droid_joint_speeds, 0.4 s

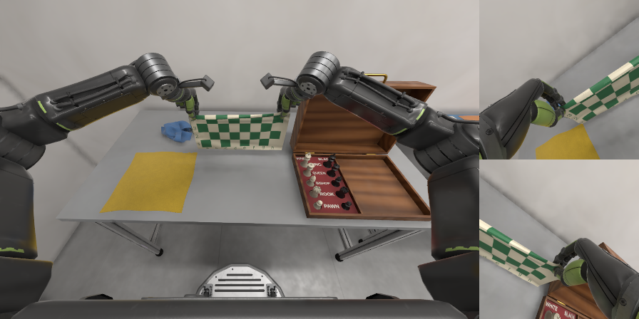R joints 88 38 -74 99 54 -82 58, 585 -150 213, 11 0 -99, 99 -1 11, 0, tips 16 43 123, 23 54 124, 6 54 124, -10 43 56, -22 42 51. L joints 95 41 -83 99 58 -77 60, 585 160 210, 11 1 -99, -99 1 -11, 0, tips 16 -43 122, 23 -55 125, 5 -53 123, -10 -43 56, -22 -42 51. Torso joints 345. Base. Head 0 49. Camera 102 0 531, 66 0 -75, 0 -100 0

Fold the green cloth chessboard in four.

[-0.09, 0.10, -0.09, 0.25, -0.16, 0.05, 0.18, 0.99, 0.000, 0.000, 0.000, 0.000, 0.000, 0.000, 0.000, 0.000, 0.000, 0.000, 0.000, 0.000, 0.000, 0.000, 0.000, -0.12, 0.10, -0.05, 0.24, -0.19, 0.04, 0.19, 1.00, 0.000, 0.000, 0.000, 0.000, 0.000, 0.000, 0.000, 0.000, 0.000, 0.000, 0.000, 0.000, 0.000, 0.000, 0.000, 0.006, 0.000, 0.000, 0.000, 0.00, 0.00]
